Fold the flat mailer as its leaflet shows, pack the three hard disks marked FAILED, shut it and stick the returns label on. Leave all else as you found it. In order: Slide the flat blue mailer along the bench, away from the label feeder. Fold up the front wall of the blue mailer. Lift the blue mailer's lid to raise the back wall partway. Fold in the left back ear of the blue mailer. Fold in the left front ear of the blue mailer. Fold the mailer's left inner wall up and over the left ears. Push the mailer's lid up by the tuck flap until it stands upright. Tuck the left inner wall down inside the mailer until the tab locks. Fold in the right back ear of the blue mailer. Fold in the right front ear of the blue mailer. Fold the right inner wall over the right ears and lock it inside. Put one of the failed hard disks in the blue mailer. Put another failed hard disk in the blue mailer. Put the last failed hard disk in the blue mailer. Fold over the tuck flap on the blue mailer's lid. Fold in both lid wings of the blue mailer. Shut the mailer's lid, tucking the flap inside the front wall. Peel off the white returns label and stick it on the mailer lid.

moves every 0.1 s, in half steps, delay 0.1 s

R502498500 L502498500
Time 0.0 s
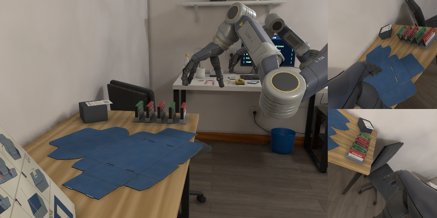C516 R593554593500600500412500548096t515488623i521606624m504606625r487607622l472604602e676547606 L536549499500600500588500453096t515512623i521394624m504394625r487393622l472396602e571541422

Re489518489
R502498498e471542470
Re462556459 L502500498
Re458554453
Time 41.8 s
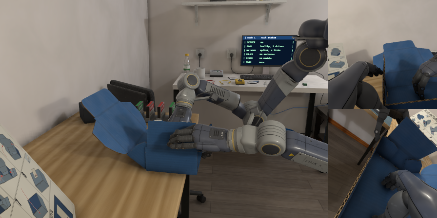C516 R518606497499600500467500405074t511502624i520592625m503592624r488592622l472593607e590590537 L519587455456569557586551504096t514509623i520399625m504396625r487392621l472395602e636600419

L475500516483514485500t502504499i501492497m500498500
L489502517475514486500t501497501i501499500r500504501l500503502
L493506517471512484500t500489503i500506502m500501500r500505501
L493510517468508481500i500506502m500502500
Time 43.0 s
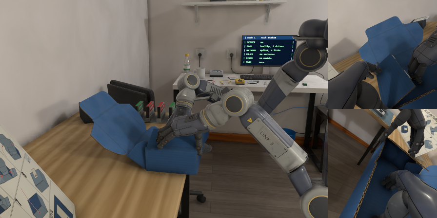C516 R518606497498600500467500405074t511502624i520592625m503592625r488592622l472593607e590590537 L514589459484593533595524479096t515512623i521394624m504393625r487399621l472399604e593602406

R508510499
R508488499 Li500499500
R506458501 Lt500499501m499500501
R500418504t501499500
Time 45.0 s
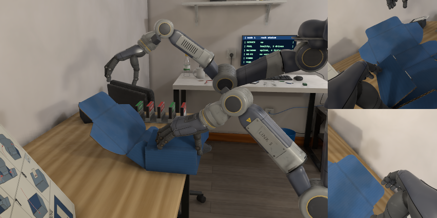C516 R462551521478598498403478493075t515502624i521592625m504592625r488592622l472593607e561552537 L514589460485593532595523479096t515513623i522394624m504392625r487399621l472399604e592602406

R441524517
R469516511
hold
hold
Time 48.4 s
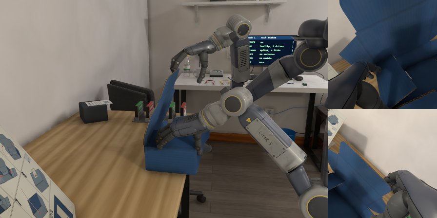C516 R522544508469595499405469497075t515502624i521592626m504592625r488592622l472593607e573574540 L514589460485593532595523479096t515513623i522394624m504391625r487399621l472399604e592602406

hold
R500498498
R500496498
hold
hold
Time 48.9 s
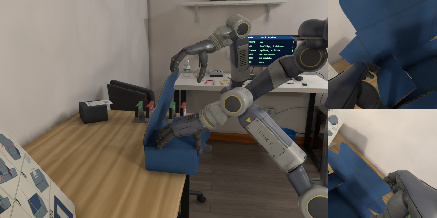C516 R522544508469595499405469497075t515502624i521592626m504592625r488592622l472593607e573573540 L514589460485593532595523479096t515513623i522394624m504391625r487399621l472399604e592602406

hold
Ri501499499 L497514508475498494500
L493518515451494492500
L493518515447492492500e412468508
L497522510453492494500e433470510
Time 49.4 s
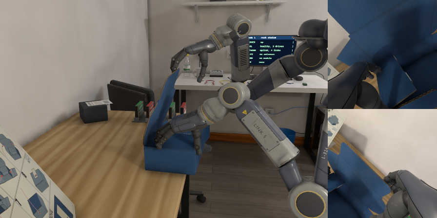C516 R522544508469595499405469497075t515502624i521591625m504592625r488592622l472593607e573573540 L513589461484598511596518478096t514513623i521394624m505390624r487399621l472399604e579597406

L500522504469496493500
L500522500
Ri499500501
hold
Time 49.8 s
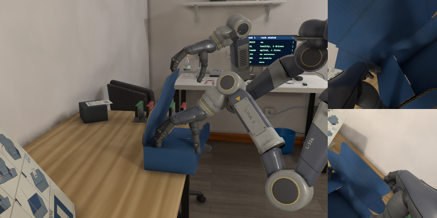C516 R522544509469595499405469497075t515502624i522592625m504592625r488592622l472593607e573573540 L512589461482598494596516478096t514513623i521394624m505390624r487399621l472399604e575595407

R498500502 Lt501499501i500499500
R488498523 L502522498t501502499i500496498m499501499r500495499l500496498
R476496546i500498500 L504524498t500507497i500491496m499495497r500488496l500491494
R480494570 L508526495t501511494i500489494m499493495r500484493l501490493
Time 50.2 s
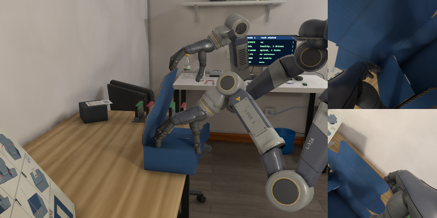C516 R520544512469595499405469497075t515502624i521592625m504592625r488592622l472593607e573573541 L513589461482598494596516478096t515514622i521392623m504389623r487396621l472397603e575595407

R495492583i500499500 L512526495t499509494i500489493m500494495
R528498572 L514522497t499505496i501493494m500498497r500493496
R556508547i500501500 L512518497t500502498i501498496r500497499
R561530507 Li501501499m500504501l499496497
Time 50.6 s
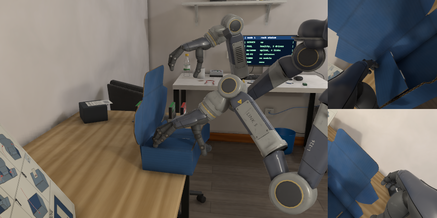C516 R524544529469595499405469497074t515502624i521591625m504592625r488592622l472593607e580576548 L514592460483598493596515478096t514524616i521378614m504376615r487382614l473391599e577597407

R550552472500498498500 Li501503501m500506503
R528564449502486496500 Li501504503m500508504l499496497
R507568441505472494500 Li501505503m500509504l499496497
R491572441509458489500 Li501505504m500511505
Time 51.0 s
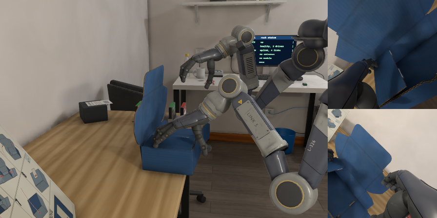C516 R531557520471596498405471487075t515502624i521592625m504592625r488592622l472593607e589587543 L514592460484598493596515478096t515525616i521379614m504376615r487381614l472387596e577597407

R483572441509446485500 Li501506504m500512505l500498498
R475570446509440485500 Li501506504m500512505l500499499
R471570448509440485500 Li501507504m500513505
R470570452509442485500 L506516499m500513505
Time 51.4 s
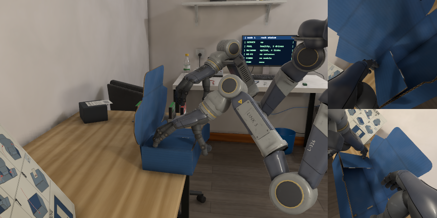C516 R526573508484599495417484446075t515502624i521592625m504592625r488592622l472593607e593591540 L514591460483598493596515478096t515525616i521380616m504378617r487381614l472386595e577596407

R470570458509442487500 Lm500513504
R473570464509446487500 Li501506503m500513504
R475568470509450489500 Li501506503m500514504
R478566476507456491500 Li501507503
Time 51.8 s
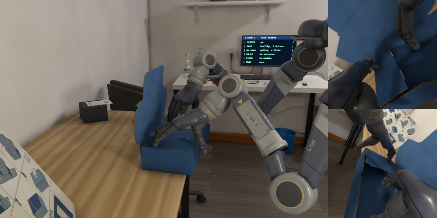C516 R520589500496600498446497416075t515502624i521592625m504592625r488592622l472593607e589588539 L514591460483598493596516478096t515524616i521381616m504379617r487381614l472386595e577597407

R483564483505466492500 Lm501514504
R491560491504480496500 Lm501514504
R496554494 Lm501515504
R500540498
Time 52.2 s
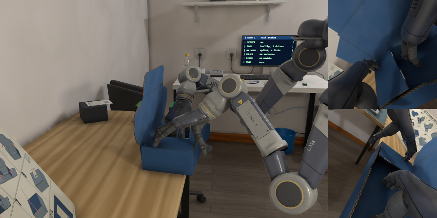C516 R518602497501600501461501408075t515502624i521592625m504592625r488592622l472593607e589589538 L514591460482598494596516478096t515524616i521382617m504380617r487381614l472386595e577597407

R502526500e512508503 Li500506503
R500520500
R500518500 Lm500514505
R502518500m500501501 Lm500514505
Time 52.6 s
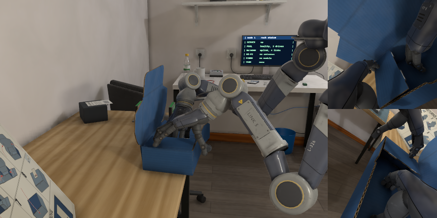C516 R518606497499600500461500408074t515502624i521591625m504591625r488592622l472593607e590590538 L514591460482598493596516478096t515524616i521382617m504381617r487381614l472386595e577597407

hold
Lm501514504
Rt500500501
Rm500502501 L506518497497506490500t500498501i500507504m501512505r500505503l500504503
L503514488493532485500t500489506i500513507m500514507r500513507l500511508
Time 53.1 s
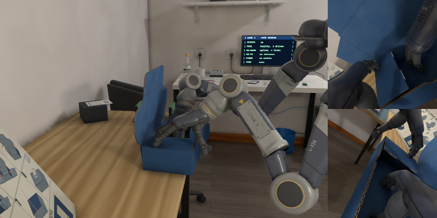C516 R518606497499600500461500408074t515502624i521591625m504591625r488592622l472593607e590590538 L514591460482598493596516478096t515524616i521383618m504382618r487381614l472386595e577597407

L498508476488560481500t500488507m500513507l500511508
Ri500501500 L492504473484574479500i500515506m501514506r500512504l500513507
Rm500503502 L486504479484578481500i500515504m503516504r500510501
L479506490485580489500t500490502i500513503m504516503r500513500l500505503
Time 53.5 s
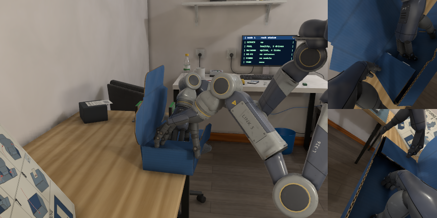C516 R518606497499600500461500408074t515502625i521591625m504590625r488592622l472593607e590590538 L512589455485599491575505434096t515513623i521394624m500388623r487398621l472403606e573593400

Ri500502500 L476506500488584497500t500489502r500513500
Rt500501500i500501500 L476508506492586501500i501511501r500513500l500507503
Rm499505501 L475508510496586500500t500494500i501514500m501510501r500513500l500511503
Ri500499500 L475512514497580494500t500489500i501514501m501514501r500512500l500508502
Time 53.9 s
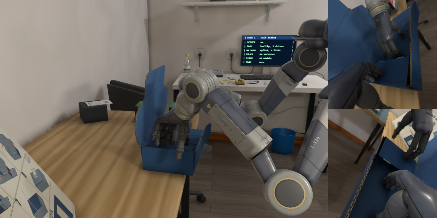C516 R518606497499600500461500408075t515501625i521592625m504590625r488592622l472593607e590590538 L505589455479598496522501402083t515501625i520406625m504402625r487414621l472410609e565587396

Rt500501499 L479518518499572486500t500490500i501514501m500513501r500505500l500506500
Rm499505501 L485522517500560480500t500490500i501513501m500512501r500504500l500504500
Rm499505502 L490526519502548478500t500490500m500512500l500505500
Rt500501500m499506502 L495528516500528478500t500501500i501499500m500500499r500499500l500502500
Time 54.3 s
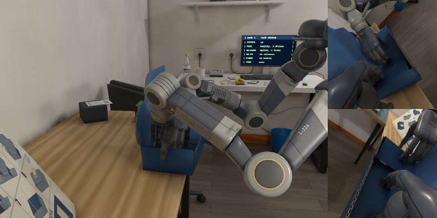C516 R518606497499600500461499408075t515501624i521592625m504591625r488592622l472593607e591590538 L502592458489599502481500402058t515491625i520419626m504416626r487421621l472417609e556579397

L499526512496510478500t501498500i501499500m500498499
L499522510494502482500l500499500
Rt500501501 L499520506493500487500t501493499i500506499m500503500r500504500l500504500
L500512504495500492500m500504500
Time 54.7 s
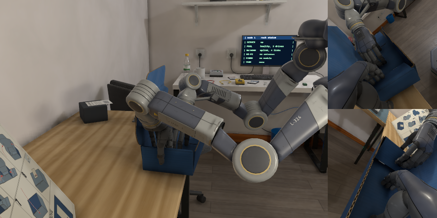C516 R518606497499600499461499408075t515502624i521592625m504591625r488592622l472593607e591590538 L502596461504600500474501403056t515488625i521418626m504416625r487420621l472418609e551574401

Lt500494499i500506500m500505500r500502500l500505500
R502518500m498507501 Lt500495500i500505500m500504500r500501500l500504500
L500504500i500505500m500504500l500504500
Lt500497500i500505500m500504500l500503500
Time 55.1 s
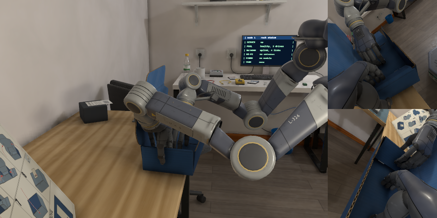C516 R518606497499600500461499408074t515502625i521592625m504591625r488592622l472593607e591590538 L502597461507600498474500403043t516481624i521423625m504421625r487423621l472424609e550573402

Lt499503500i500499500m500502500l500496500
Lr500499500
Lt499498500i500499500r500503500l500504500
L502506498500500504500r500505500l500505500
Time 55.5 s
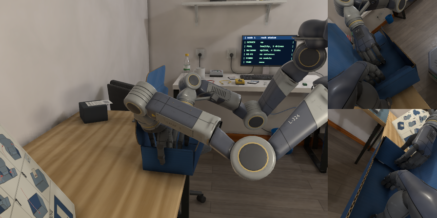C516 R518606497499600500461499408074t515502625i521592625m504591625r488592622l472593607e591590538 L502597461507600498474500403044t515482624i521423625m504422625r487423621l472422609e550573403

Rm498508501 L502512496503500508500i500500501m500501500l500505500
L501514494503500508500t500497500i500499500m500500501r500499500l500505500
L501514494503500508500t500497500m500499500l500505500
L504516496501500508500l500505500
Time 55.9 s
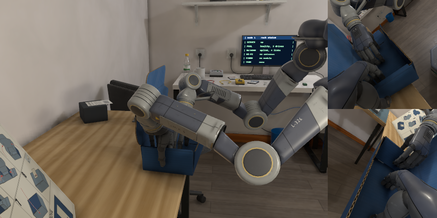C516 R518606497499600500461499408074t515502625i521592625m504591625r488592622l472593607e591590538 L502599460501600500474500403040t515477624i521422626m504422626r487425621l472430609e552575401

L504516496501500510500t500497501l501506500e513512487
L501516494503500510500t500497500l501500500
L501514494503500508500t500497500
L502512496t500496500
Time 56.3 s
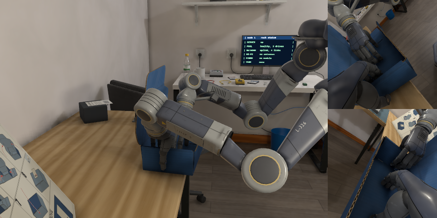C516 R518606497499600500461499408074t515502625i521592625m504591625r488592622l472593607e591590538 L503602460494600502474500404037t515474624i521422625m504422625r487424621l472432609e555578399

hold
Rm499509501 L500502498500498500500t500497500
Rt500499499 Lt500496500
hold
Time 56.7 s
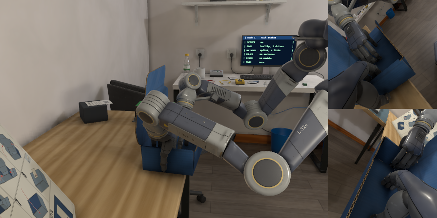C516 R518606497499600500461499408074t515502624i521592625m504592625r488592622l472593607e591590538 L503603459493600502474500403033t515470624i521422625m504422625r487424621l472430609e557580398

Rm498509501 Lt500497500l500501500
L500500500t500497500
L500498500t500497500
L500496498t500497500
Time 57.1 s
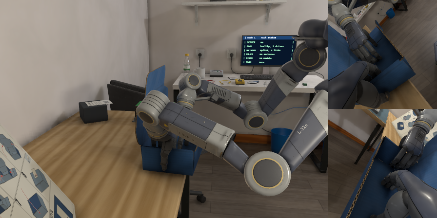C516 R518606497499600499461499408075t515502624i521592625m504592625r488592622l472593607e591590538 L503603459493600502474500403030t515466625i521422625m504422625r487424621l472430609e557580398

Rt499499501 L500494498t500501500l500497500
Lt501488495i500507499m500504499r500501500l501495500
Lt503475489i499515498m500508499r500503500
Lt504465481i499521495m500511497r501505499
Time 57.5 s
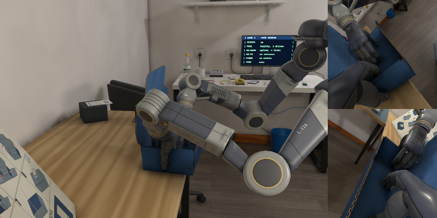C516 R518606497499600500461499408075t515502625i521592625m504592625r488592622l472593607e591590538 L503602459493600502475500403022t516462623i521425625m504425625r487425621l473426609e556579398

Lt504468483i499517496r501505499l500501500
Rt499500500 Li500518496m500509498r500505499
hold
Lt504471484r500503500l500501500
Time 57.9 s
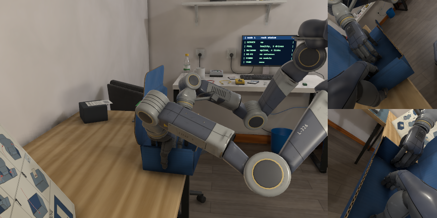C516 R518606497499600500461499408075t515501625i521592625m504592625r488592622l472593607e591590538 L502603458493600502475500403012t516457622i521431624m504430624r488430620l473427609e557579398

L503494510t504471484i500513496m500505499r500503500l500501500
Rt499501500 Lt504471484
Lt504471484i499513496m500504499r500503500l500501500
Rm499510501 L505490510m501504499l500501500
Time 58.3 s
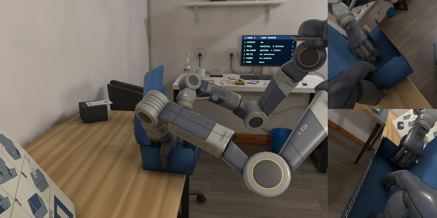C516 R517606497499600500461499408076t515500624i521592625m503591625r488592622l472593607e591590538 L502603458493600501475500403005t516454621i521435623m504434623r488433620l473428610e556579398

L505488510m501504499r500503500
Rt500503500m500510501 L505486510t504472485i500513497m500505499l500502500
Li500513496r500503499
Rt500504500 Lt504471484m500505498r500503499
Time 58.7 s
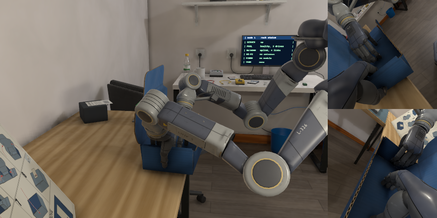C516 R517606497498600499461499408076t515500624i521592625m504592625r488592622l472593607e591590538 L502602458493600501475499403004t515454622i521435624m504434624r487434621l473429610e556579398

Lt505470483i499514495m500506498l500502500
Rt499504500
Ll500502499
Lr501503499l500503499
Rt499504501 L505492510504502504500t504473486i500512496m501505498
L507496507518506525500t503479490i500508497m501503498r500502500l500501500
Rt499505501m500509502 L510500505532508545500t502483492i500506498m500502499r500501500
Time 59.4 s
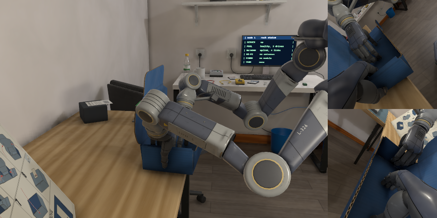C516 R517606497499600500460499408076t515501624i521592625m504592625r488592622l472593607e591590538 L502602458486599506473502404004t515454623i520436624m504435624r488435621l473434609e559582397

L514504503539508555500t502486494i500504499m500501499
L512508503537506553500t501488495i500503499m499500500
L508514505523504534500t501490496i500501500
Rt500504500 L505520508t501490496m500499500
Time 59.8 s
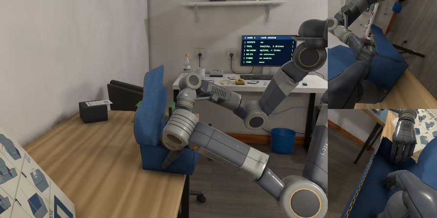C516 R517606497498600500460499408075t514502625i521592625m504593626r488592622l472593607e591590538 L503603458455585528467514407006t515456623i520436624m504434624r488434621l472433609e575593395

L503526508t502491497i501500500
L503534508t502492497
Rm501507501 L503540508t503489496i500502500m500499501
Rt501503500 L503546508500504500500t503489496
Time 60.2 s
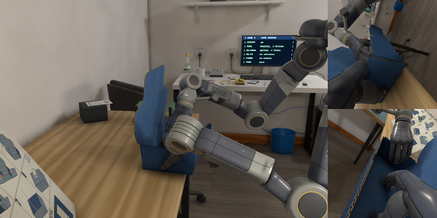C516 R518606497498600500460499408075t514503624i521592625m503593626r488592622l472593607e591590538 L503604458454583530467515407007t513456623i521435624m504434624r488434621l472433609e579595396

Rm501506500 L501546508
L501546508t504490496i500501499
hold
Rt502502500m502504501
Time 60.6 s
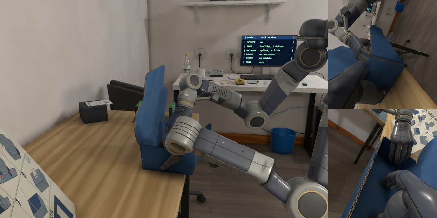C516 R518606497498600500460499408075t514503624i521592625m503595625r488592622l472593607e591590538 L503604458455584530468516407007t512457623i521436624m504433625r488434621l472433609e578595396

hold
R502514496m502503501 L501538508497504506500t505486495i500502500m500501500
R502504496 L501526508491502509500t506482493i500504499m500502499
R502490496t502502501m502502501 L501514510483500512500i500505499
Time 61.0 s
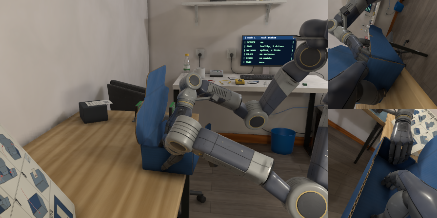C516 R518606497498600500460499408075t515503624i521592625m504594625r488592622l472593607e591590538 L503604458455585528468514406007t511456623i521436624m504433625r488434621l472433609e578595396

R502480498t500499501m501501501 L501502512481498512500
R500474500t500498500m500497500 L505494510483496512500t505483493m500502499
R502482498500496500500t499498500m499496499 L510494499491492509500t504485493i499509497m500503499
R505492494500492500500 L515496491497490506500i499510497
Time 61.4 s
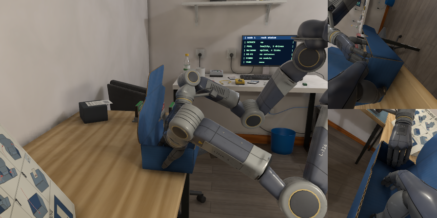C516 R517602497500600501461501408075t516503625i521592625m505595626r488592622l472593607e589589539 L503603459451586517469501405005t514453622i521433625m504433624r488434621l473433609e576594396

R505498490500490500500 L517498487498490504500m500504499
R501500490500490500500 L515500489500490502500
R501500492500492500500 L511500491500492502500
R502500496500494500500 L507500491498494502500
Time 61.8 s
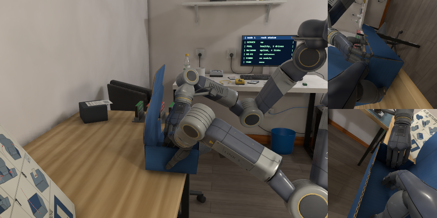C516 R518602495500600501468501405075t515502625i521592625m504592625r488592622l472593607e587587539 L506603456448585513477501403005t514453622i521433625m504433624r488434621l473433609e582597397

R502500498500496500500 L506500496
L504500500t502485493
hold
hold
hold
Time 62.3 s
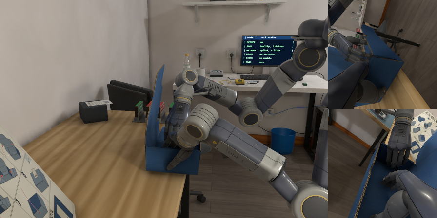C516 R518602494500600501470501405075t515502625i521592625m504592625r488592622l472593607e586587539 L506603455448585511478500402005t513453622i521433625m504434624r488434621l473433609e583597397

R504500500
R508500495500504500500 L502500496500504500500
R513500491500508500500 L501500494500508500500
R513500489500510500500 L501498492500508502500t501486493m501503499
R511500491500508500500 L501500492500508502500
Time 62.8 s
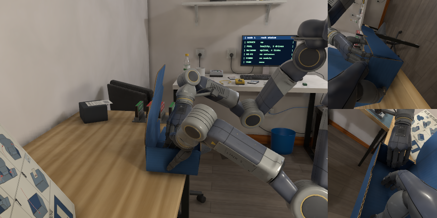C516 R519602493501600501466501406075t515502625i521592625m504592625r488592622l472593607e587588538 L506603454449585513475500403005t513453622i521433625m504434624r488435621l473433609e582597396

L502500496
hold
L502500500500500500500
R502498500
Lt501489495i500508498m500502499
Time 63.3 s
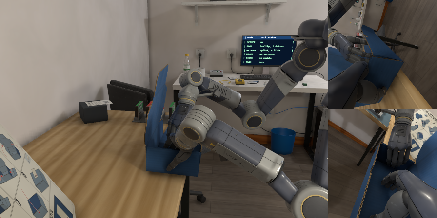C516 R520602492501600501464501407075t515502625i521592625m504592625r488592622l472593607e589589537 L506603454449585515472500404005t513453622i521433625m504434624r488435621l473433609e582597396

L502498500504498496500t500496499i500503500m500501500
L500494500507496491500t500501500i500499500m500499500r500499500l500499500
L500492500509496489500t500502500i500498500m500498500r500498500l500498500
R502498502 L500494500509496489500t500503500i500496500m500496500r500496500l500496500
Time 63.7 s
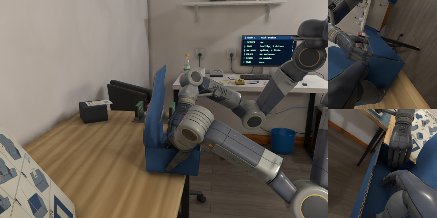C516 R520602492501600501464501407075t515502625i521592625m504592625r488592622l472593607e589589537 L506603454453586517474505404008t513455623i521432625m504433624r488434621l473433609e581597396

R503488508 L500494500507496489500t500503500i500495500m500495500r500495500l500495500
R503476514 L502488500507494487500t501522501i500487501m500488501r500488500l500488500
R502472518 L508464505498492476500t501531502i500480501m500481501r500485501l500481500e459476487
R500470520 L513440513489490467500t502536501i500475500m500475501r500479501l499477498
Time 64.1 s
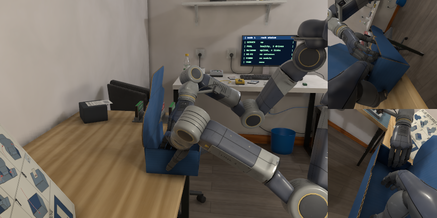C516 R520598494500600501464501407075t515502625i521592625m504592625r488592622l472593607e588588538 L507601454461590520479512403029t513467624i521422626m504424625r488425621l473423609e580596395

R500468520 L515426517485488461500i500484499m500483500r500483500l500486498
R500468520498504502500 L516428523487488461500i500494499m500494499r500491500l500496499
R500468522493522507500 L518438551490488473500t500505500i500503500m500502500r500499499l500501500
R502466522485540513500 L521456579492490483500t500502500i500505500m500504500
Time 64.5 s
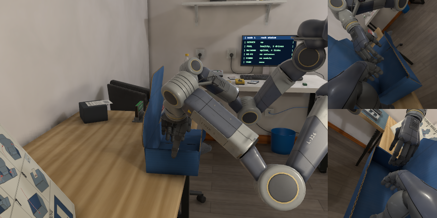C516 R519591499498600498457498410075t515502625i521592625m504592625r488592622l472593607e587587540 L511584460488599507491506401078t515497624i521404625m504405625r488407622l473407608e560582396

R506466522479548516500 L521510579493490487500r500501500
R506466522479552518500 L515566561493490489500
R504466518479554518500 L509600537495490488500
R503466512479552516500 L505602516495492490500
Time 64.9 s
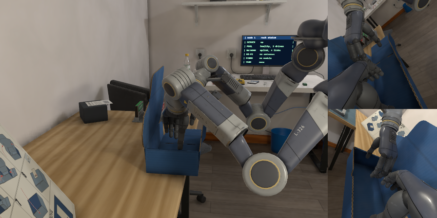C516 R520583503482597486428477435075t515502625i521592625m504592625r488592622l472593607e598594537 L514595474498600501499501400075t515498624i521408625m504408625r488407622l472407607e560584403

R503466508481550516500 L502572504498494496500
R503466506481548516500 L502536502500498500500
R500470498481546516500 L502522500
R495474488483546515500 L502518498
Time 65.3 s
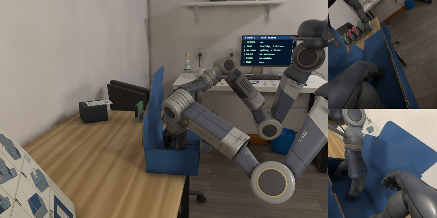C516 R519576505464592482413460470075t515502625i521592625m504592625r488592622l472593607e606599531 L515606475499600500502500400075t515498624i521408625m504409624r488407622l472407607e564588404

R492482481485542513500 L502518496
R490492477485540513500
R488498477485538511500
R490500479487532511500 Lm499499501
